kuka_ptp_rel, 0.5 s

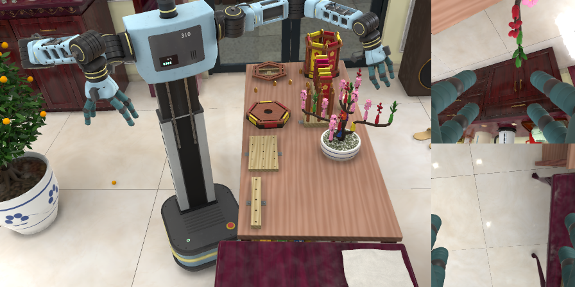R joints 131 56 -108 95 114 -105 -23, 455 -286 570, 0 0 -100, 47 88 0, 112, tips 19 -66 131, 19 66 131, -19 66 131, -19 -66 131. L joints 77 98 -78 81 84 -62 -65, 431 683 403, 39 25 -89, -63 77 -7, 50, tips 18 33 131, 19 -33 131, -19 -33 131, -19 33 131. Torso joints 868. Base. Camera 1421 -239 1197, -74 19 -64, 33 94 -9

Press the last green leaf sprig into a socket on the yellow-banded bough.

R: PTP_REL {A1 -0.04, A2 -0.11, A3 -0.01, A4 -0.18, A5 0.00, A6 -0.01, A7 -0.08}
L: PTP_REL {A1 3.83, A2 3.23, A3 -2.32, A4 7.48, A5 -2.00, A6 -1.95, A7 4.34}
L: GRIP(50.1)
